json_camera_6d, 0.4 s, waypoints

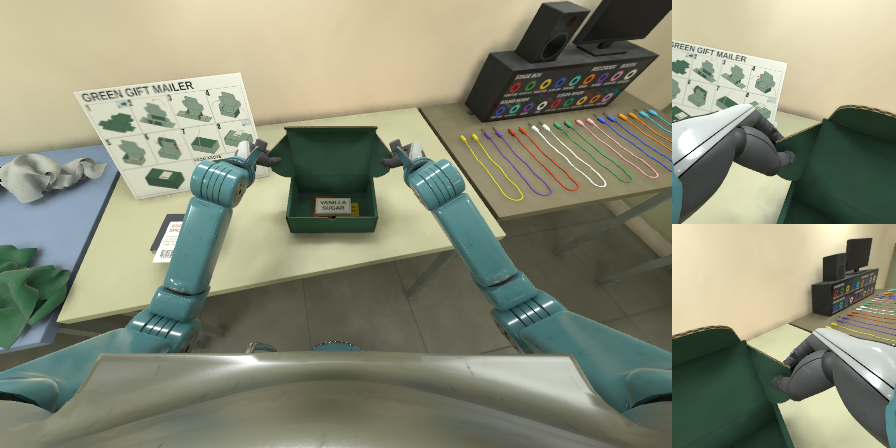R 127 -165 577, -56 -12 82, 69 -62 38, 0, tips 15 41 123, 17 53 124, 4 52 124. L -153 -167 576, 56 -12 82, 68 63 -38, 0, tips 15 -42 122, 17 -54 124, 4 -54 124. Base. Head 0 57. Camera 566, 0 -54 -84
{"right": {"position": [0.127, -0.165, 0.577], "rotation": [-0.468, -0.774, -0.427, 0.686, -0.623, 0.377], "gripper": 0.000, "thumb": [0.015, 0.041, 0.123], "index": [0.017, 0.053, 0.124], "middle": [0.004, 0.052, 0.124]}, "left": {"position": [-0.153, -0.167, 0.576], "rotation": [0.473, -0.767, -0.434, 0.677, 0.632, -0.377], "gripper": 0.000, "thumb": [0.015, -0.042, 0.122], "index": [0.017, -0.054, 0.124], "middle": [0.004, -0.054, 0.124]}, "base": [0.000, 0.000, 0.000], "head": [0.001, 0.999]}

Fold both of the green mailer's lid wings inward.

{"right": {"position": [0.114, -0.161, 0.575], "rotation": [-0.422, -0.814, -0.399, 0.757, -0.559, 0.338], "gripper": 0.000, "thumb": [0.018, 0.063, 0.112], "index": [0.020, 0.036, 0.116], "middle": [0.005, 0.047, 0.121]}, "left": {"position": [-0.141, -0.162, 0.576], "rotation": [0.425, -0.810, -0.405, 0.746, 0.566, -0.350], "gripper": 0.000, "thumb": [0.020, -0.064, 0.112], "index": [0.020, -0.036, 0.115], "middle": [0.004, -0.048, 0.120]}, "base": [0.000, 0.000, 0.000], "head": [0.001, 0.999]}
